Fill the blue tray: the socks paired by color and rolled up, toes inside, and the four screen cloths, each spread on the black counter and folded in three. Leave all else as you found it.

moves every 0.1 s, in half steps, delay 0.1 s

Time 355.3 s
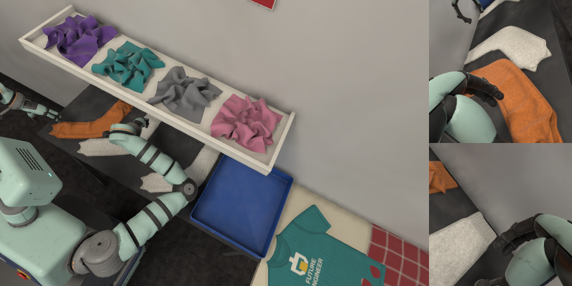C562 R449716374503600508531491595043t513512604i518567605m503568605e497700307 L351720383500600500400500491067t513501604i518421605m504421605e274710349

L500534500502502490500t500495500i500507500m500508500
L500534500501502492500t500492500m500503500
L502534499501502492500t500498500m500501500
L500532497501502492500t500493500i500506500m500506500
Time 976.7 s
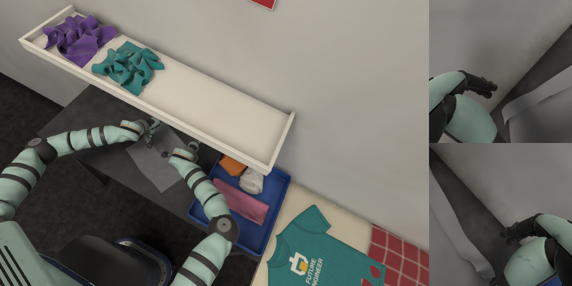C562 R503729356503600505546494588081t513490603i518589604m503589605e525667269 L463728384509599515450517415081t512521599i518401600m503401600e376687333

Li500492493m500494495
Lt499502497i500495494
Lt500501498i500495494
Lt501501499
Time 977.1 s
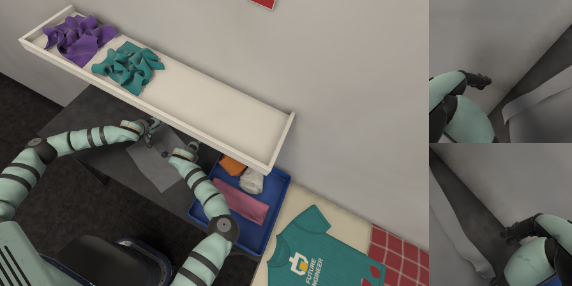C562 R503729356503600505546494588081t513490603i518589604m503589605e525667269 L463728384509599515450517415081t512531590i517391593m503390591e376687333

Rt500497499i500504498m500502499 Li500500498
Rt500490495i500511494m500508496
Rt498485491i500516490m500514492
Rt500482487i500519486m501514490
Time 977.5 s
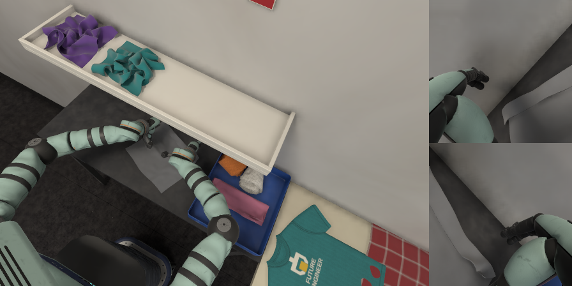C562 R503729356503600505546494588081t513487602i518591604m503591604e525667269 L463728384509599515450517415081t513531589i517390589m503389591e376687333

Rt499488490m501514490
Rt500493493i500506494m500510492
Ri500504496
Rt501499498
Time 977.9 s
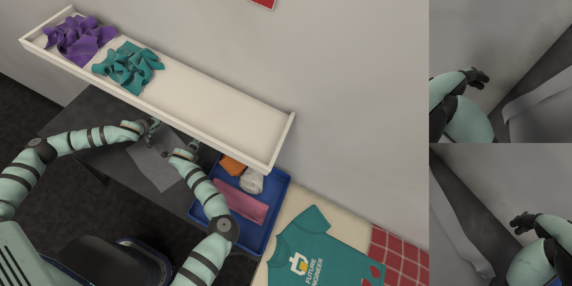C562 R503729356503600505546495588081t512470590i518609591m503609592e525667269 L463728384509599515450517415081t513531589i517390589m503389591e376687333

Rt501502502i500498502m500497503 Lt500498502i500503502m500503502
R495498494t500501501i500497502m500499501 L500498494500502500500t500498501i500501501m500501500
R490498488t500504504i500494504m500498501 L502500493498506501500t500495503i500503503m500502501
R490500485t500503504i500495504m500496503 L502502493497508503500t500497503i500503503m500504503
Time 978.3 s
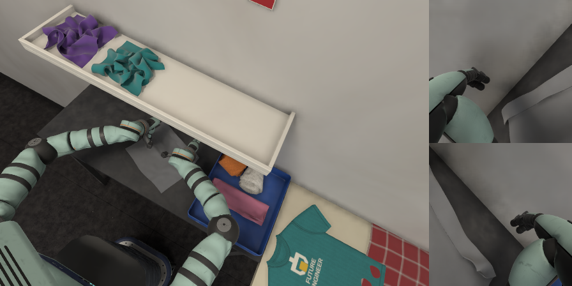C562 R502729356503600505546494589081t513470590i518608592m503609593e525667269 L463728384509599514449517416081t513530590i517392590m503391592e376687333

R491500486t500503503i500496503m500495504 L500500494497506503500t500497503i500504503m500504504
R495498491t500502502 L500498494i500504504m500504504
Rt500502501m500497502 L499496496498502501500t500498502i500504503m500503503
Rt500502501m500499500
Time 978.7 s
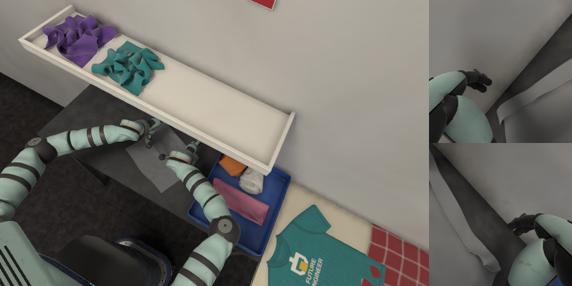C562 R500730354503600505546494588081t513474594i518603595m503605596e526667269 L463729383508599512445514417081t513526593i517395594m503395595e376687333

Rt500503501i500496502m500497501 L500496497500500500500i500501501m500501500
Rt500501501i500498502m500497502 Lt500498501i500504502m500503501
R496498493t500503502i500497503m500496503 L500498494498500501500t500498502i501504503m500504503
R491500486t500503503i500497503m500497503 L502500493497500503500t500497502i501505503m500504503
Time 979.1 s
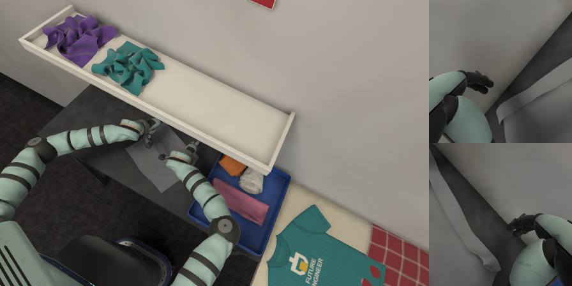C562 R500730354503600505546494588081t513476595i518601597m503601598e526667268 L463729383507599511445514418081t513524595i517399597m503398597e377686333

R490500485t500507504i500494503m500496503 L502500493497500503500t500497502i500504503m500504503
R490500488t500502502i500495503m500496503 L502500493497500503500t500497502i500504503m500505503
R494498492t500502501 L500498494t500497502
R496498495t500502501 Lt500496502
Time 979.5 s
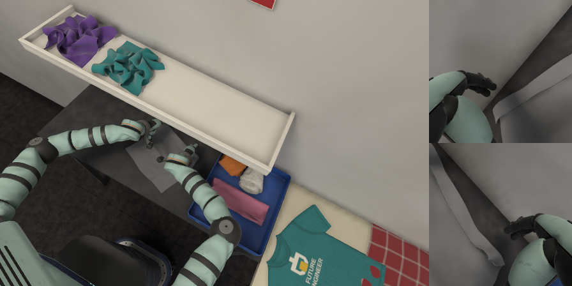C562 R499730352503600505546494588081t513481599i518596600m503598601e527668268 L464730382506599509445511417081t513521597i518403600m503402600e378686333

Rt500503501i500499500 Lt500496502
Rt500503501i500496501m500497501 Lt500498500i500503501m500501500
Rt500499500i500500499m500499500 Lt500501500i500501500m500500501
Rt500501500i500499500m500499500 Lt500499500i500502500m500501500
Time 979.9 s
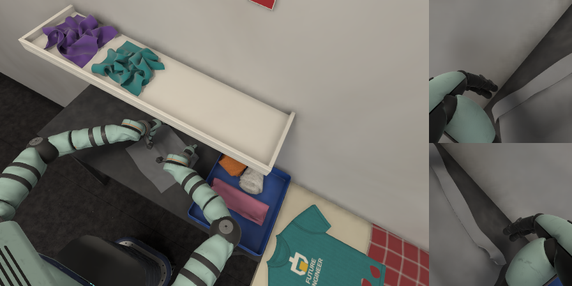C562 R498731351503600505546494588081t513484600i518593602m503595602e527668268 L464730382505599509445510417081t513517600i518406601m503405602e378686333

Rt500499500i500502499m500501500 Lt500495502i500504501m500503501
Lt500499500i500499500m500501500
L499494496m500499500
Ri500501500 Lt500502500
Rt500501500 L500496497t500501500
hold
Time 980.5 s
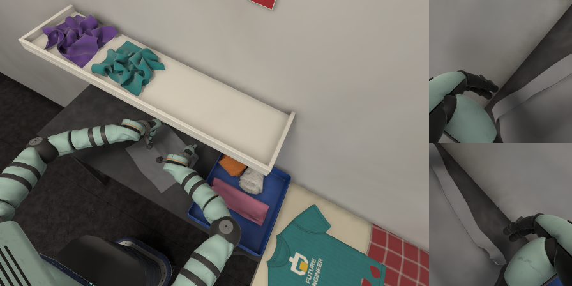C562 R498731351503600505546494588081t513483600i518595601m503595602e527668268 L464730381506599509445510417081t513517600i518406601m503405602e377686334

R498498494t500504502i500496502m500496502 L500498497t500496502i500503502m500503502
R494498490t500504502i500498501m500498501 L500500494498500501500t500495502i500504502m500502501
R491500486t500501501m500498501 L500500494496500501500t500498501i500503502m500502501
R491502486t500504502i500496502m500495502 L500500494494500502500t500496502i500505502m500506502
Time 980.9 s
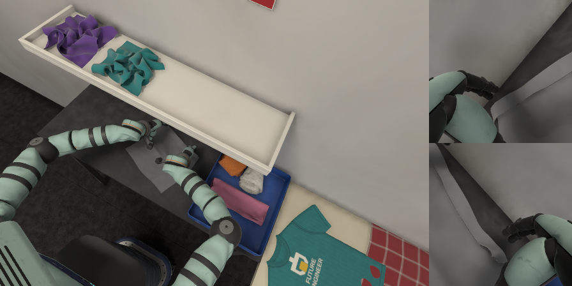C562 R497731350503600505546494588081t513486602i518593602m503593604e527668268 L464730381505600508445509417081t513513602i518408603m503407604e378686333

R493500488 L500500494
Rt500504502
R499498496m500501500 Lt500496501i500503501m500501500
R500498497t500507502i500497501m500498500 Lt500489502i500507502m500502500
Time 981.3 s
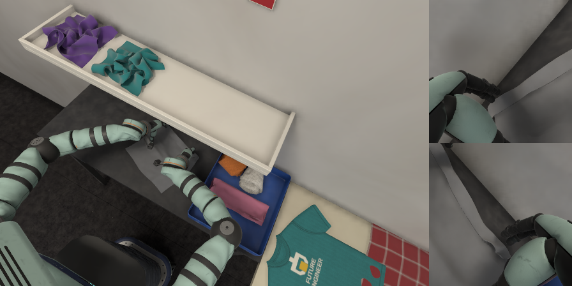C562 R496731349503600505546494588081t512489603i518589604m503588605e527668267 L464731380504600506445507417081t513511603i518412605m503412605e378686334

Rt500501500i500501500m500499500 Lt499500500i500501501m500500499
Rt500502501i500501500 Lt500501500i500499500m500499500
Rt500501500i500498501m500497500 Lt500501500i500499500m500502500
R496498493m500497500 L502498496i500501500
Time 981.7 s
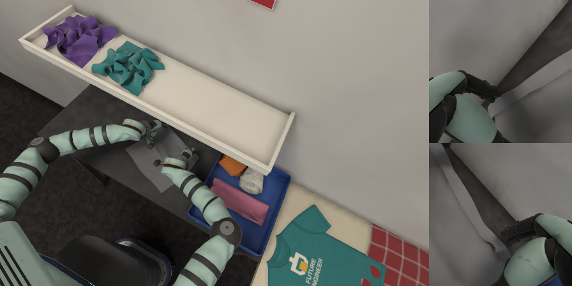C562 R496732349503600505546494588081t512492604i518590604m503588605e527669267 L464731380504600506445507417081t513508604i518414605m503412605e378686334

R493500488t500504500m500495500 L502500493498500501500t500495500m500503500
R493502488t500504500i500496500m500495500 L501502492t500496500i500503500m500505500
R494502490t500503501i500498501m500499500 L500500494498500501500t500498500i500501500m500501500
R495500491t500509501i500493501m500497500 Lt500492501i500505501m500504500
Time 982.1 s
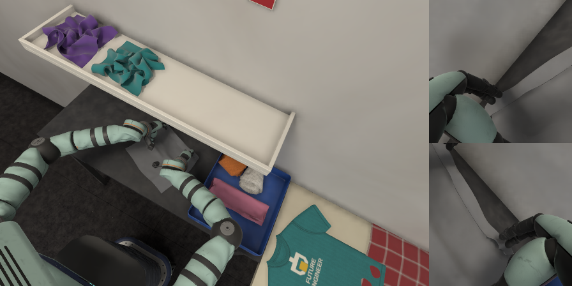C562 R495732347503600505546494588073t513497604i518584605m503582605e528669267 L464732379503600504444505417073t513503604i518417606m504417605e379686333

Rt500501500i500498500m500499500 Lt500498500i500499500m500501500
Rt500506500i500495500m500497500 Lt500501500i500501500m500502500
Rt500510500i500495500m500496500 Li500500499
R500498500t500513501i500495500m500495500 L499498496
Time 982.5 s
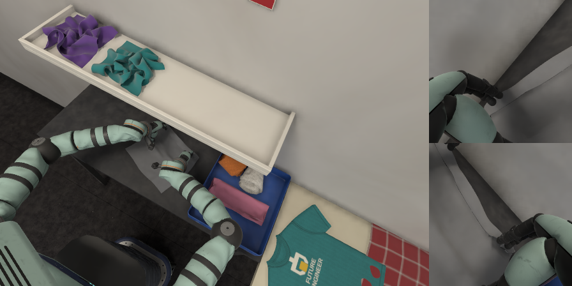C562 R495733346503600505546494588065t513502605i517577607m503581605e528669267 L464732379503600504444505417070t513501605i518418606m504418605e379686333

R500504503t500494499i500506498m500502500 L499506496t500501500
R501510504t500489499i501508498m500503500 L499514496
R502514506i501510498 L500516494
R502514506i501507498 L500516494
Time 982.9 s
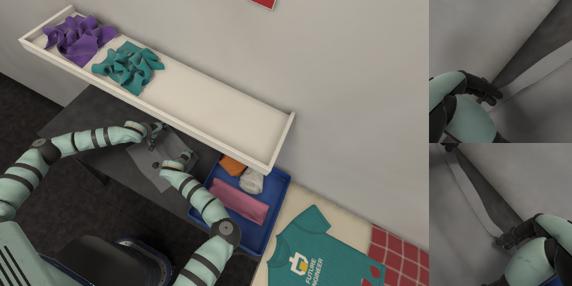C562 R495735348503600505546495588067t513499605i518577608m503581605e527671267 L465735379503600504444505417072t513503605i518419605m504419605e379688333

R500510503500500500500i500506498 L499514496
R499506498i500506498 L500510497
R500504497i500506498 L500506497
R500504497i500505498 L500504497
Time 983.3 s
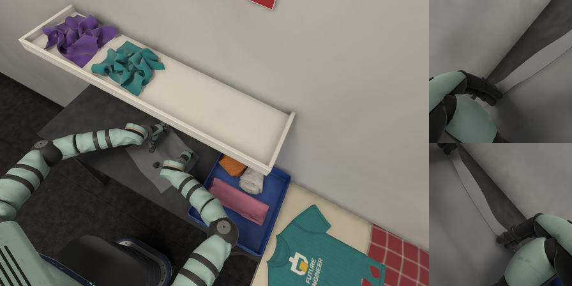C562 R495737349503600504546495588070t513497604i518579607m503581605e526672268 L465737379503600504444505417072t513503605i518419605m504419605e380689332

hold
R499500498i500503498 L499500498
L499500498t500499500
hold
Rt500497500i500505498m500503500 Lt500502500i500497500m500497500
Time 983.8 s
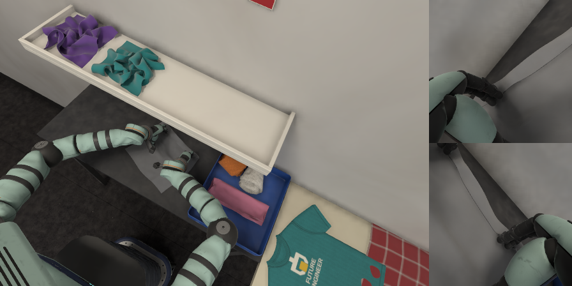C562 R495738349503600504546495588070t512497604i517580607m503581605e525673268 L465738379503600504444505417072t512503604i518419605m504419605e380689332

R500500500i500505498
R503500503500500500500t501495500m500504500 L497500497500500500500t501503500
R504500505498500501500t501493498i500507498m500505500 L496500495498500501500t501506499i500496500m500495500
R504500505m500504500 L495500494i500498500m500497500
R505502506t501491497i500510497m500507499 L496502493t501510497i500494498m500493499
